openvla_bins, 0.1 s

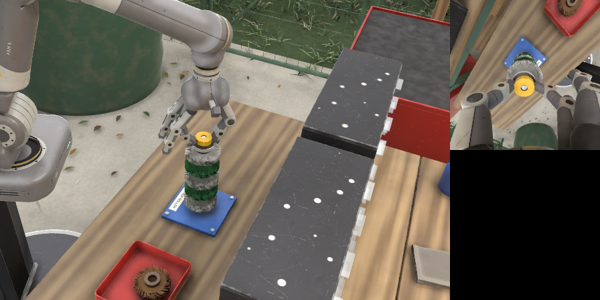R -54 -34 1214, -7 77 64, -97 9 -21, 34, tips 0 -31 175, 30 94 176, 0 26 177, -30 96 176. Camera 1012, 7 -77 -64

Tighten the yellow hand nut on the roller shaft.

128 128 128 127 132 132 31 128 128 128 128 128 128 128 128 128 128 128 128
